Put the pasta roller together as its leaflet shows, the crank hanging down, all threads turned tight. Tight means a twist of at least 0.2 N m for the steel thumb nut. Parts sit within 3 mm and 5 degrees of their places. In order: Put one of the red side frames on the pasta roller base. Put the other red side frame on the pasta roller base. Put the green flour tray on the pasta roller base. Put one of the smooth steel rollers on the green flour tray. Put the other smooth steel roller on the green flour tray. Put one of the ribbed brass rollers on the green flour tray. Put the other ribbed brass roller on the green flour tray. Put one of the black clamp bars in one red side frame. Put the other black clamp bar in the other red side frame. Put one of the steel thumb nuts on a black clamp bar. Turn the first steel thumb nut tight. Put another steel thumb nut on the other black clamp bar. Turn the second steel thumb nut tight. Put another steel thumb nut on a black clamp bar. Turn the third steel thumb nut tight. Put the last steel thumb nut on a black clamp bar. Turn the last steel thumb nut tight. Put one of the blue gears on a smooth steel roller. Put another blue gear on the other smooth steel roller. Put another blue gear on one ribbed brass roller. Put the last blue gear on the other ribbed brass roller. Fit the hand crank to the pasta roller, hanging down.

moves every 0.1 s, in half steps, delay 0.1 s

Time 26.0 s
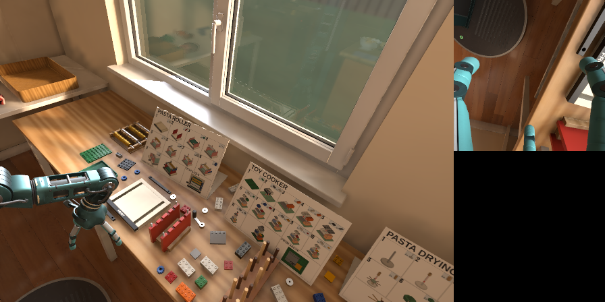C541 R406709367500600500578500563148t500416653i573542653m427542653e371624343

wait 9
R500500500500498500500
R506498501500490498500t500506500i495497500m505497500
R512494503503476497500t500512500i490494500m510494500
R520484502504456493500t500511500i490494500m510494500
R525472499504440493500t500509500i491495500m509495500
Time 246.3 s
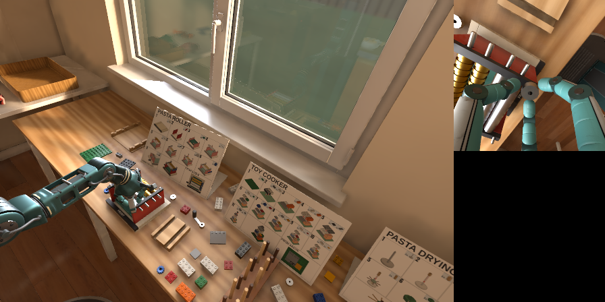C541 R430698393500600500436500423026t500479652i519511653m481511653e387626323

R500500500500512500500t500505500i499499500m504497500
R498500500500536500500t500505500m504497500
R498500500498562500500t500499500m505497500
R498500500498582500500t500505497i492495496m505497497
R500502500500596500500t500509496i488493494m508495495
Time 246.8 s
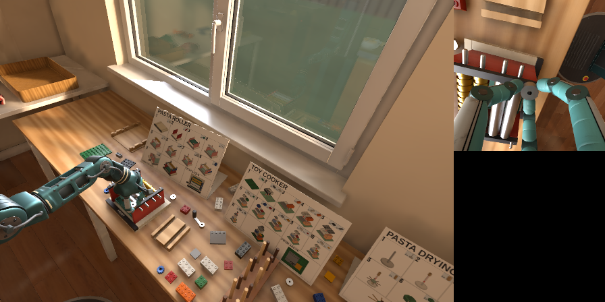C541 R430698392500600499414500449022t500480653i518510653m484509653e387626325

R502500500500604500500t500511495i488493494m509495494
R500500500500608500500t500512494i488493494m510494494
R500500500500612500500t500513494i487492493m512493493
R500498500500612500500t500514493i486491492m513492492
R500498500500612500500t500515493i485491492m514491492
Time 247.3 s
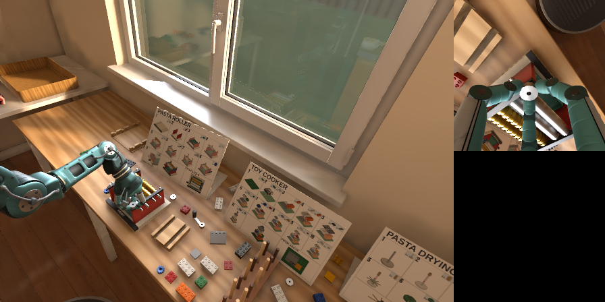C541 R430698393500600500410500544019t500481652i516509652m485508652e391622339

R500498500498612500500i486491492m514491492
R500498500498612502500i486491492m513491492
R498498500500612502500i486491492m513491492
R498498498500612500500i486490492m513491492
R498498498500610500500i486490492m513490492
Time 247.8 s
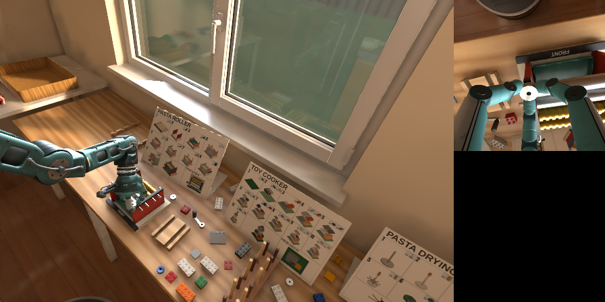C541 R431698393500600500493500600019t500481652i515509652m485508652e402612356

R498498498500610500500i486490492m513490492
R498498500500610500500i486490492m513490492
R498498500502612500500i486490492m513490492
R500498500502612500500i486490492m513490492
R500498500502612500500i487490492m513490492
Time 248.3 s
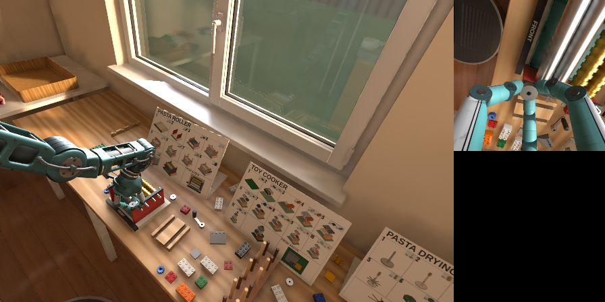C541 R431698392501600499588500547019t500481652i515509652m485508652e411610353

R500498500502610500500i487490492m512490492
R500498500502610500500i487489492m512489492
R500498500502612500500i487489492m512489492
R500498502500612498500i487489492m512489492
R500498502500612498500i487489493m512489492
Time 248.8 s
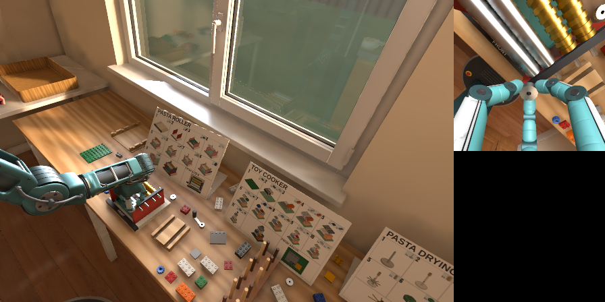C541 R430698392500600499585499448019t500481652i515509652m485508652e403621337

R500498502502610500500i487489493m512489492
R500498502502610500500i487489493m512489492
R500498502500606498500i487489492m512488492
R500498502500600498500i487489492m512488492
R502498502500592498500i487488492m512488492
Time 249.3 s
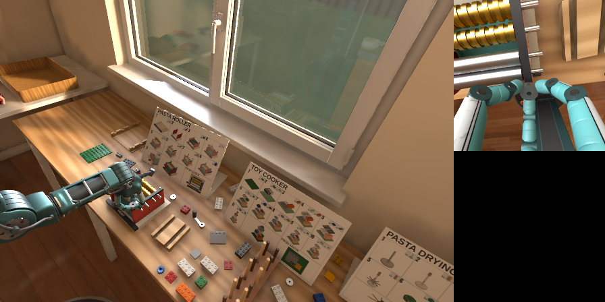C541 R430698392500600499502499400019t500481652i516509652m485508652e391626325

R502498502500582498500i487488492m512488492
R502498502502560498500i488488492m512488492
R502498502502528498500i488488492m511488492
Ri488488493m511488493
Rt500515493i488488493m511488493
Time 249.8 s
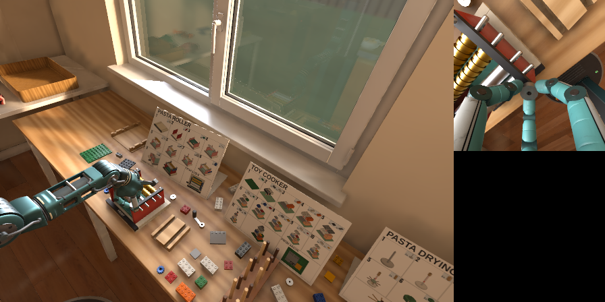C541 R430698392500600500459500409019t500482652i516509652m485508652e387626322

Ri488488493m511488493
Rt500508497i494494497m506494497
R502498502498498502500t500499500i499500500m501500500
R502498502498478502500i501500500m499500500
R502498500500446502500t500498499i501501499m499501499
R502500500500422500500t500498499i501501499m498501499
R502502500500404500500t500497500i501501499m498501499
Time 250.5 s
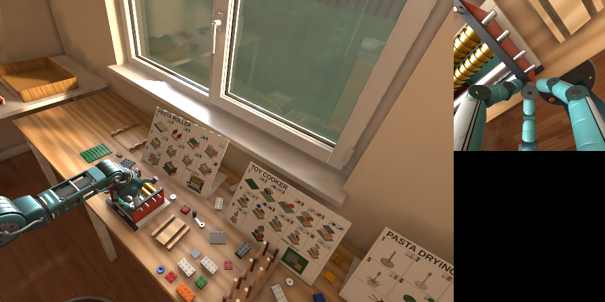C541 R430698392500600500484500401024t500480652i518510653m483510652e390626324

R500502500500392502500t500496501i503502500m496502500
R502498500500386502500
R502498500500384502500t500498500m497502501
R500500500500382502500
R500500500500382502500
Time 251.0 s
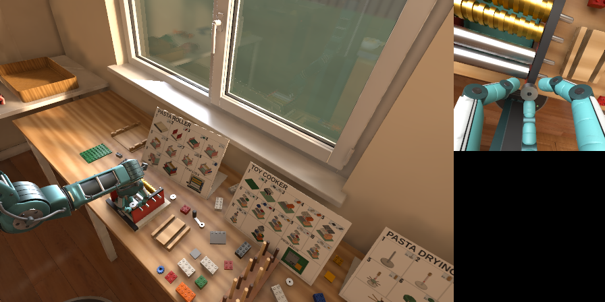C541 R431698393501600500568499427032t500475653i521512652m479512652e399623333

R500500500500382502500
R500498500498382500500
R500498502498382500500
R498500502500382502500
R498500500500384502500
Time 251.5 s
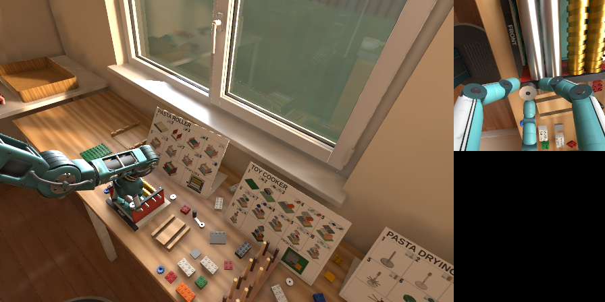C541 R431698393500600500592500539033t500475652i521512653m479512653e411610354

R498498500500384500500
R500498502500384500500
R500500502500382500500
R500500500500382500500
R498500498500384500500
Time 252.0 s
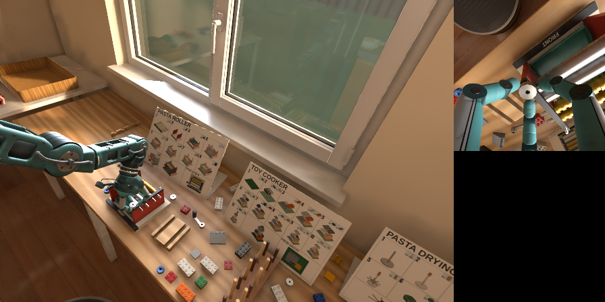C541 R431698393499600500507500600033t500475652i521512653m479512653e404611358

R498500500500384498500
R498500498500382498500
R498500498500382500500
R498500498500384500500
R500500498500384498500
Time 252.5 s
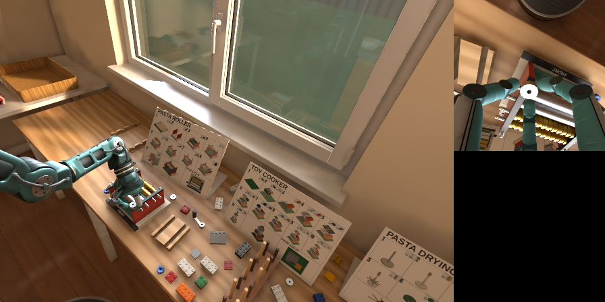C541 R431697393499600500415499552033t500475652i521512653m479512653e392621341

R500500498500384500500
R500500498502388500500
R500500500502392500500
R500500500502402500500
R500500500502412500500
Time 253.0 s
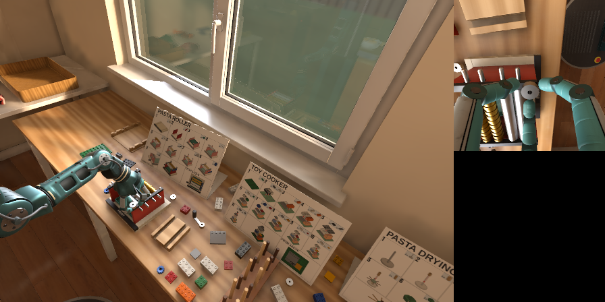C541 R430697393499600499412499452033t500475652i521512653m479512653e387626326

R502500500502432498500
R502500498500464498500
hold
hold
hold
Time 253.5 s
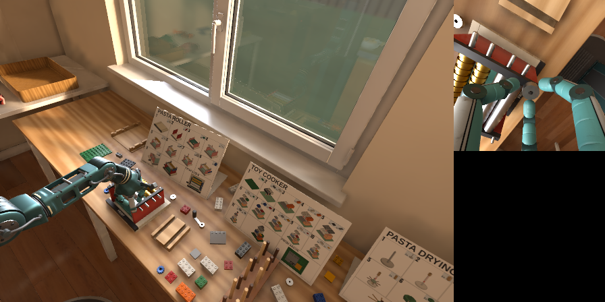C541 R431697393500600499438500422033t500475652i521512653m479512653e387626323

R498502498500502500500t500505500i496497500m505497500
R498504498502504500500
R498504498502508502500t500505500i496497500
R498502498500514502500t500505500i495497500m505497500
R498500500498536500500t500501500i495497500m505497500
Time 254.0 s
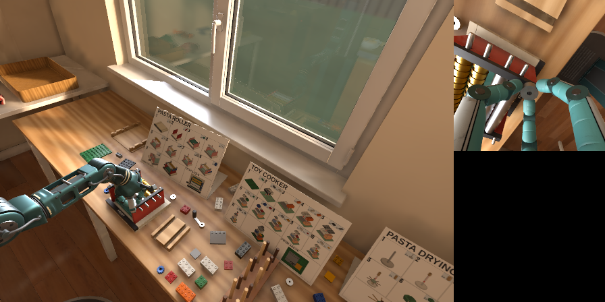C541 R430698392499600500434500425023t500480653i517510653m483510653e387626323

R498502500498560500500t500499500i499500500m503499500
R498502500500582500500t500506497i493496496m506496496
R500502500500596500500t500512495i487493493m512493493
R500500502500604500500t500516493i483490490m516491490
R500500502500608500500i484490491
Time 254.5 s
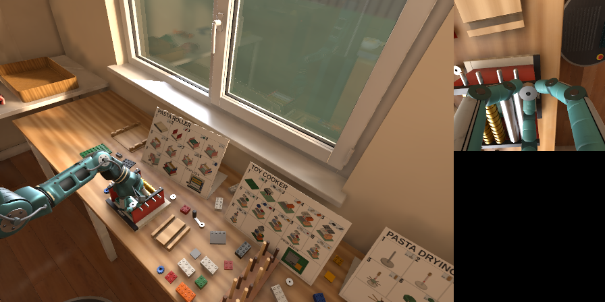C541 R430698392499600500400499493020t500480653i515509652m485509652e389625331

R500500502498612500500i485491491
R500498502498612500500i485491491
R500498500500612502500i485491491m515490491
R500498500500612502500
R500498500498612502500
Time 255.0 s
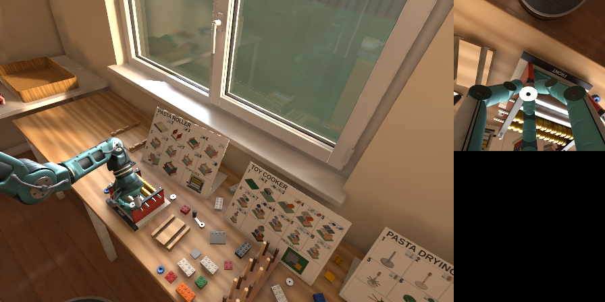C541 R430698392500600501444499583019t500481652i515509652m485509652e397617350

R500498500498612500500
R500498500500612500500
R500498500500612500500
R500498498500612502500i486491492m516489491
R500498498500610502500i486490492m516489491
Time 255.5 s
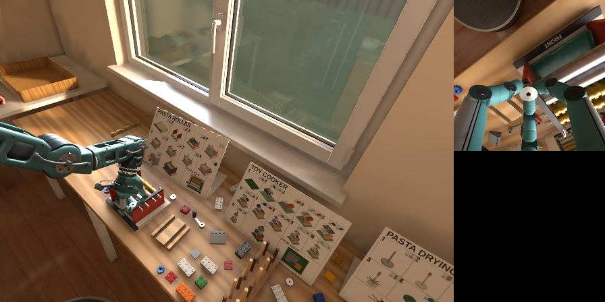C541 R430698393500600500544500590019t500481652i515509652m485509652e409608359

R500498500500610502500i486490492m516489491
R498498500500612500500i485490492m516489491
R498498500500612500500i486490491m516489490
R498498500502612500500i485490491m516489490
R498498500502612500500i485490491m516489490
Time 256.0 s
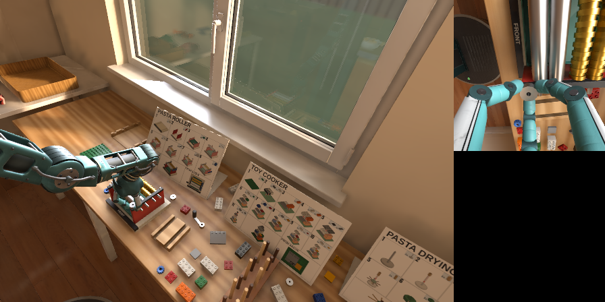C541 R431698392500600499600500508019t500481652i515509652m485509652e410614347

R498498500500612500500i485490492m515489491
R498498500500612500500i485490492m515489491
R498498500500612498500i485490492m515489491
R498498500500612498500i485490491m515489491
R498498500502610498500i485490491m515489491
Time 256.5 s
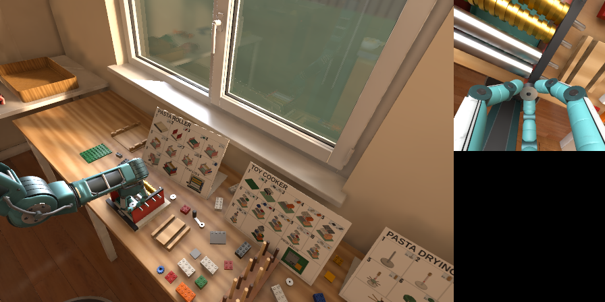C541 R430698392499600499557500418019t500481652i515509652m485509652e398623331

R498498500500606498500i485490491m515489491
R498498500500602498500i485490491m515489491
R498498500501592496500i485490491m515489491
R498498500501582496500i486490491m515489490
R500496500500558498500i486490492m515489491
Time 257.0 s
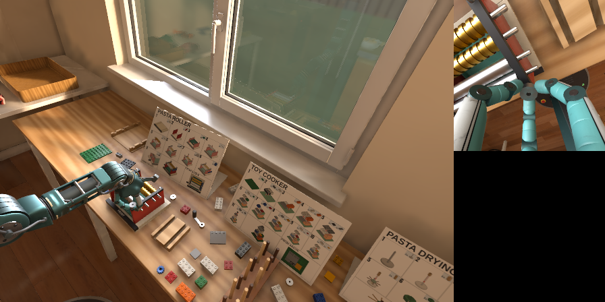C541 R430698392499600500471499404019t500481652i515509652m485509652e388626323

R500496500500526498500i486490492m515489491
Ri486490492m515489491
Ri486490492m515488491
R500496500500500498500t500510496i491492495m510491494
Ri491492495m510491494
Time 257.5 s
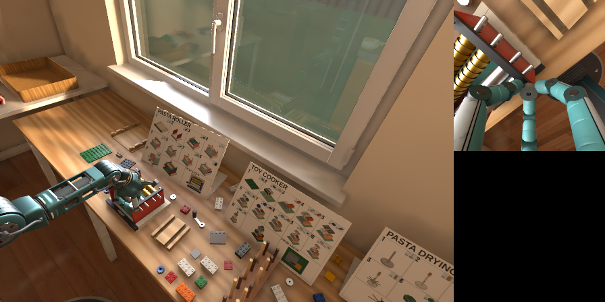C541 R430698392499600500459500409019t500481652i515509652m485509652e388626322

Ri491492495m510491494
Ri490492494m510491494
Ri490492494m510491494
R502494502i491492494m510491494
Ri491492494m510491494
Ri491492494m510491494
Rt500511495i490491494m511490493
R500496502t500512495i489491494m511490493
Rt500509496i491493495m509492495
Rt500503499i497497499m503497499
R500496502500492498500t500499500i501500500m499500500
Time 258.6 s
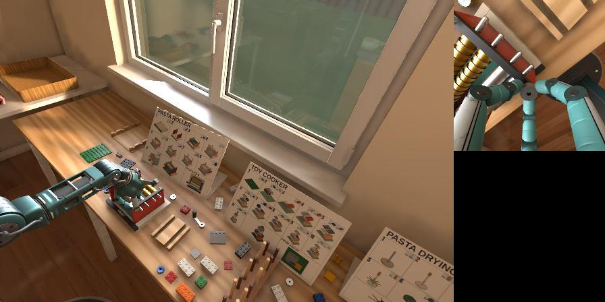C541 R430698392499600500459500409020t500481653i516509652m485509653e388626323

R500496500500464498500t500498500i501501500m499501500
R500498500500434500500t500497500i501501499m499501499
R500500500498412500500t500497500i501501499m498501499
R500502500498398500500t500496500i504502500m495503500
R502502500500390500500i504502500m495503500
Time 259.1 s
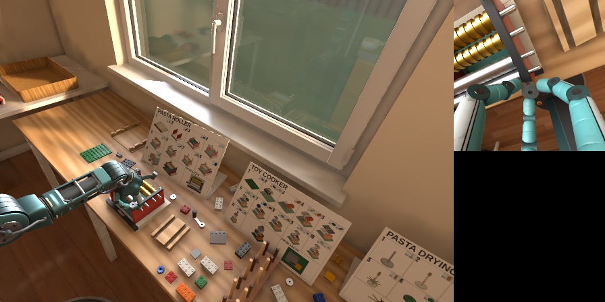C541 R430697393500600500502500400026t500478653i518511653m482510653e390626324

R502500500500384500500m497502500
R502498500500382500500i501501500
R500500502500382502500
R500500502498382502500
R500500500498382500500
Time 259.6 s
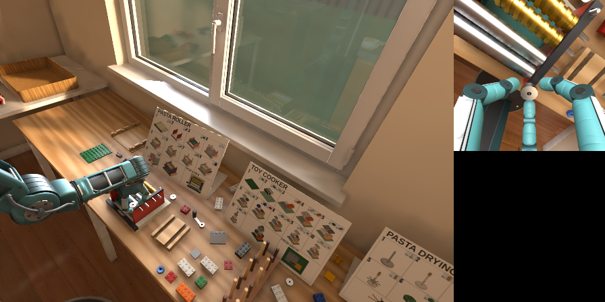C541 R431698393501600500593500463034t500475653i522513653m478513653e406618341

R500500500498382500500
R500500500498384502500
R500498500498384502500
R498498502500384500500
R498500502500384500500
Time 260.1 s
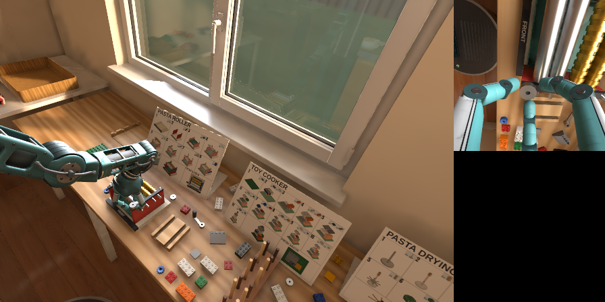C541 R431697393500600500575500566034t500475653i522513653m478513653e410609357

R498500500500384500500
R500498500500382500500
R498500500498382498500
R498500500500384498500
R498500500500384500500
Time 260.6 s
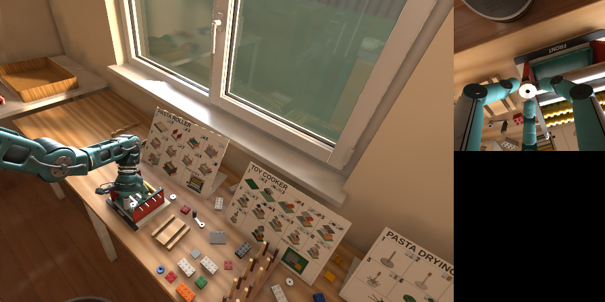C541 R430697393500600500486500599034t500475653i522513653m478513653e402612356

R500500498500382500500
R500500498500384498500
R498500498500384498500
R498500498500382498500
R500500498500386500500
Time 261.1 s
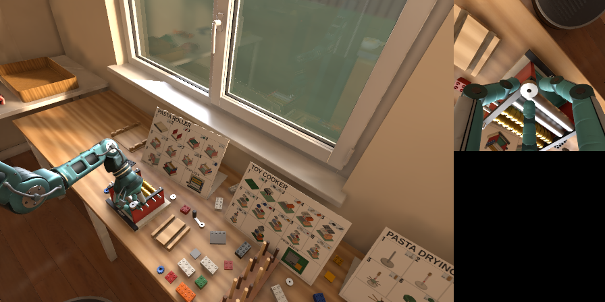C541 R430697393500600500405500533034t500475653i522513653m478513653e391622339

R500500498500390500500
R500502500502396500500
R500502500502408500500
R502500500502420498500
R502498498500448498500
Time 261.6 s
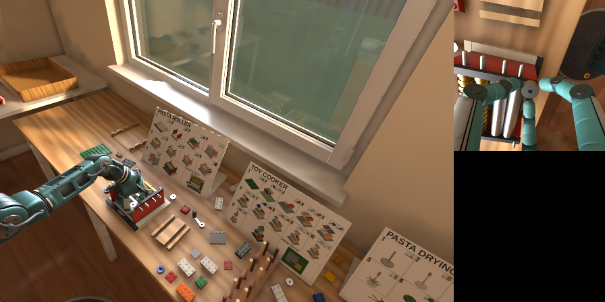C541 R430697393500600500426500433034t500475653i522513653m478513653e387626324

R502498498500480498500
hold
hold
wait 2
R500502498
R498504498
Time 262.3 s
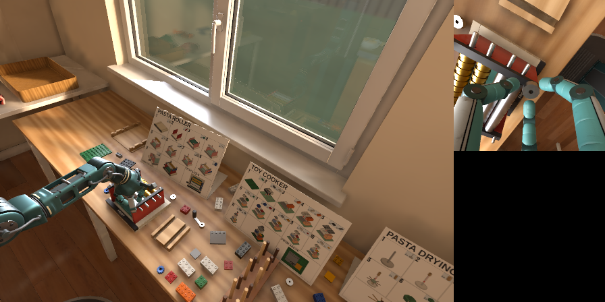C541 R431697393501600500437501422034t500475653i522513653m478513653e387626323

R498504498
hold
hold
R500500500500502502500t500502500i499499500m501499500
R502500500500504502500t500506500i495497500m504497500
